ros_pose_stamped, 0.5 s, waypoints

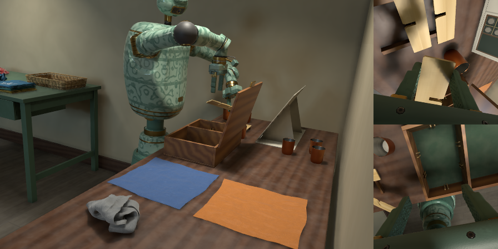R 380 -101 264, -1 -1 -100, -6 -100 1, 79. L 402 163 123, 29 -48 -83, 82 -33 47, 44. Base. Camera 846 -1551 516, -37 89 -28, 91 40 7
right_pose: {position: {x: 0.3799, y: -0.1009, z: 0.2641}, orientation: {x: 1.000, y: -0.028, z: -0.004, w: 0.003}}
right_gripper: {position: 0.0790}
left_pose: {position: {x: 0.4017, y: 0.1627, z: 0.1231}, orientation: {x: 0.815, y: 0.500, z: -0.003, w: 0.291}}
left_gripper: {position: 0.0439}
base: {forward: 0.0000, left: 0.0000, turn_left: 0.000}

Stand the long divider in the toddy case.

right_pose: {position: {x: 0.3841, y: -0.0841, z: 0.2645}, orientation: {x: 1.000, y: -0.025, z: -0.005, w: 0.004}}
right_gripper: {position: 0.0670}
left_pose: {position: {x: 0.4276, y: 0.1012, z: 0.1438}, orientation: {x: 0.823, y: 0.361, z: -0.003, w: 0.439}}
left_gripper: {position: 0.0373}
